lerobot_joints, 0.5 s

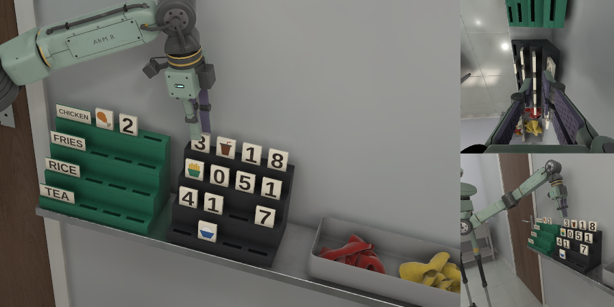R joints -35 114 83 48 -104 -100 20, 886 88 1012, 17 -5 -98, 59 80 6, 16. Torso joints 556. Camera 553 -966 1782, 29 75 -60, 95 -32 6
{"j1.pos": -35.5, "j2.pos": 113.6, "j3.pos": 83.3, "j4.pos": 48.3, "j5.pos": -103.7, "j6.pos": -100.1, "j7.pos": 20.0, "grip.pos": 13, "t1.pos": 555.6}

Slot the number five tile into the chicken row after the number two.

{"j1.pos": -21.0, "j2.pos": 109.7, "j3.pos": 83.3, "j4.pos": 31.1, "j5.pos": -98.6, "j6.pos": -92.7, "j7.pos": 23.6, "grip.pos": 13, "t1.pos": 555.6}
